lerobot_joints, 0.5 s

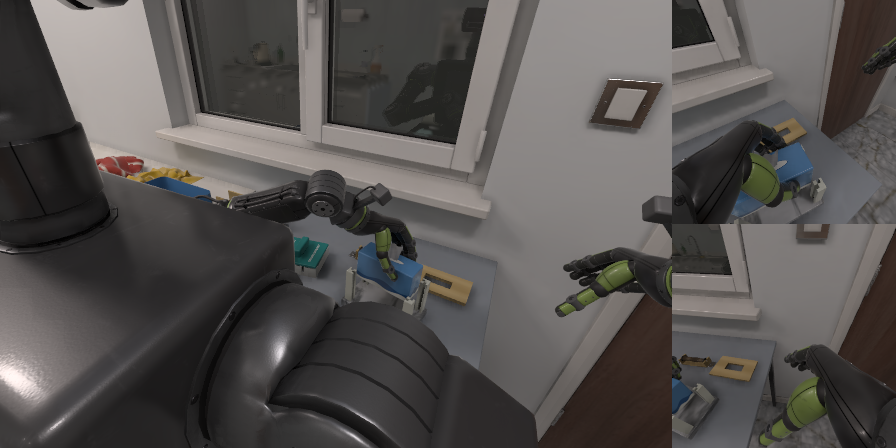R joints -6 65 31 105 87 -72 28, 437 -428 204, 13 56 -82, 98 -22 1, 96, tips 15 -12 123, 21 106 124, 4 106 125, -13 107 122, -28 104 102. L joints 59 8 -65 101 38 -72 73, 448 -162 138, -14 -48 -86, -96 29 -1, 45, tips 15 -18 124, 20 -78 126, 4 -78 125, -12 -76 121, -28 -75 109. Torso joints 350. Base. Camera -67 -248 541, 78 35 -52, 43 -90 3
{"right_j1.pos": -5.6, "right_j2.pos": 64.8, "right_j3.pos": 31.3, "right_j4.pos": 105.1, "right_j5.pos": 87.4, "right_j6.pos": -72.5, "right_j7.pos": 28.1, "right_grip.pos": 100, "right_thumb_x.pos": 15.0, "right_thumb_y.pos": -12.1, "right_thumb_z.pos": 123.1, "right_index_x.pos": 21.1, "right_index_y.pos": 105.7, "right_index_z.pos": 124.2, "right_middle_x.pos": 3.9, "right_middle_y.pos": 106.3, "right_middle_z.pos": 125.3, "right_ring_x.pos": -12.5, "right_ring_y.pos": 106.7, "right_ring_z.pos": 121.6, "right_little_x.pos": -28.1, "right_little_y.pos": 104.4, "right_little_z.pos": 102.2, "left_j1.pos": 58.9, "left_j2.pos": 7.6, "left_j3.pos": -64.8, "left_j4.pos": 101.3, "left_j5.pos": 38.4, "left_j6.pos": -72.0, "left_j7.pos": 72.7, "left_grip.pos": 47, "left_thumb_x.pos": 15.0, "left_thumb_y.pos": -17.9, "left_thumb_z.pos": 124.5, "left_index_x.pos": 20.4, "left_index_y.pos": -77.6, "left_index_z.pos": 125.6, "left_middle_x.pos": 4.1, "left_middle_y.pos": -77.7, "left_middle_z.pos": 125.2, "left_ring_x.pos": -12.4, "left_ring_y.pos": -76.4, "left_ring_z.pos": 121.4, "left_little_x.pos": -28.2, "left_little_y.pos": -75.3, "left_little_z.pos": 109.3, "t1.pos": 349.7, "forward.pos": 0.0, "left.pos": 0.0, "turn_left.pos": 0.0}

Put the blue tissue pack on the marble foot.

{"right_j1.pos": -5.6, "right_j2.pos": 64.8, "right_j3.pos": 31.3, "right_j4.pos": 105.1, "right_j5.pos": 87.4, "right_j6.pos": -72.5, "right_j7.pos": 28.1, "right_grip.pos": 100, "right_thumb_x.pos": 14.9, "right_thumb_y.pos": -12.0, "right_thumb_z.pos": 123.1, "right_index_x.pos": 21.1, "right_index_y.pos": 105.6, "right_index_z.pos": 124.3, "right_middle_x.pos": 3.9, "right_middle_y.pos": 106.3, "right_middle_z.pos": 125.3, "right_ring_x.pos": -12.6, "right_ring_y.pos": 106.7, "right_ring_z.pos": 121.6, "right_little_x.pos": -28.2, "right_little_y.pos": 104.3, "right_little_z.pos": 102.2, "left_j1.pos": 52.6, "left_j2.pos": 8.7, "left_j3.pos": -67.6, "left_j4.pos": 98.7, "left_j5.pos": 33.2, "left_j6.pos": -64.9, "left_j7.pos": 71.5, "left_grip.pos": 31, "left_thumb_x.pos": 15.2, "left_thumb_y.pos": -32.1, "left_thumb_z.pos": 122.3, "left_index_x.pos": 20.2, "left_index_y.pos": -69.2, "left_index_z.pos": 124.5, "left_middle_x.pos": 4.1, "left_middle_y.pos": -75.3, "left_middle_z.pos": 124.9, "left_ring_x.pos": -12.4, "left_ring_y.pos": -75.4, "left_ring_z.pos": 121.4, "left_little_x.pos": -27.2, "left_little_y.pos": -74.3, "left_little_z.pos": 109.3, "t1.pos": 349.7, "forward.pos": 0.0, "left.pos": 0.0, "turn_left.pos": 0.0}
